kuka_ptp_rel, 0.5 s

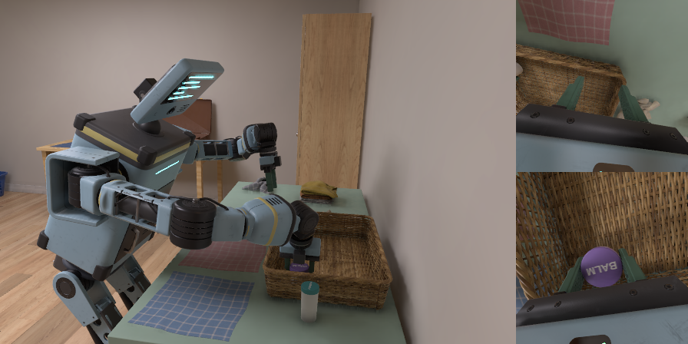R joints 109 21 -95 69 -79 70 -46, 600 -76 58, -2 30 -95, 100 2 -1, 56. L joints 98 58 -54 120 87 -103 56, 458 270 210, 17 -10 -98, 4 99 -9, 60. Torso joints 422. Base. Camera 670 -1075 622, -19 95 -25, 98 20 1

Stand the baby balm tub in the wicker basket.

R: PTP_REL {A1 -0.39, A2 -0.40, A3 -0.10, A4 -0.45, A5 -0.20, A6 -0.33, A7 -0.08}
R: GRIP(50.1)
